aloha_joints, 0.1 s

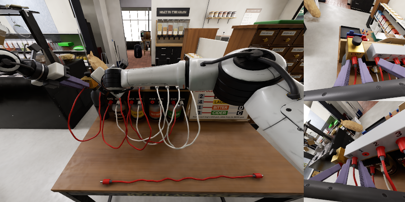R joints 108 -10 -107 68 -125 37 -49, 630 247 293, 71 54 -45, -1 -64 -77, 27. L joints 125 67 -119 93 -80 45 -148, 635 355 294, 70 -25 -66, -1 -94 34, 27. Torso joints 347. Base. Head 0 35. Camera 159 0 533, 82 0 -57, 0 -100 0
[2.189, 1.161, -2.075, 1.616, -1.396, 0.789, -2.585, 0.21, 1.886, -0.174, -1.869, 1.181, -2.180, 0.647, -0.859, 0.21, 0.347, 0.000, 0.000, 0.000, 0.000, 0.611]

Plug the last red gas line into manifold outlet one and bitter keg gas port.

[2.251, 1.221, -2.058, 1.676, -1.415, 0.866, -2.561, 0.21, 1.954, -0.075, -1.844, 1.385, -2.215, 0.733, -0.773, 0.21, 0.347, 0.000, 0.000, 0.000, 0.000, 0.611]
